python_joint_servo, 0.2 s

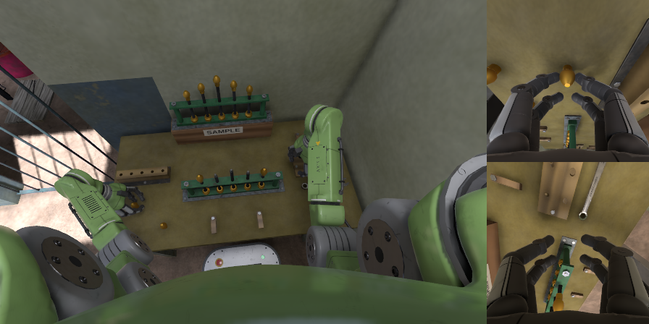R joints 9 -28 55 78 131 134 -77, 409 -249 160, -1 1 -100, -95 -31 0, 40, tips 18 -28 147, 18 28 146, -18 28 146, -18 -28 146. L joints 41 -11 40 53 155 114 -79, 368 375 35, 1 -29 -96, 100 2 0, 21, tips 18 17 148, 18 -20 147, -18 -15 147, -18 15 147. Torso joints 842. Base. Camera 93 -7 887, 43 -5 -90, -11 -99 0
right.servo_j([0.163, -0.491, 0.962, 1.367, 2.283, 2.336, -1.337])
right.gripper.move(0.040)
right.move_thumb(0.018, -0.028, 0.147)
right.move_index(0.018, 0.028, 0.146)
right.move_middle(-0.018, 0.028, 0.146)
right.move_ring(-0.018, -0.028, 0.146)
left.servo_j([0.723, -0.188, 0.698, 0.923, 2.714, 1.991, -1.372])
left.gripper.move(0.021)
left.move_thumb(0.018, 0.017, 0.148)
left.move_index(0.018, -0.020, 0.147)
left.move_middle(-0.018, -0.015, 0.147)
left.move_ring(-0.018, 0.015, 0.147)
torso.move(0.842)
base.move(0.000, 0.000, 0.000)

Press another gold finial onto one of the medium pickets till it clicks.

right.move_index(0.018, 0.029, 0.146)
right.move_middle(-0.018, 0.027, 0.146)
left.servo_j([0.720, -0.208, 0.727, 0.940, 2.695, 2.027, -1.383])
left.gripper.move(0.006)
left.move_thumb(0.018, 0.009, 0.145)
left.move_index(0.018, -0.011, 0.143)
left.move_middle(-0.018, -0.008, 0.144)
left.move_ring(-0.018, 0.008, 0.144)
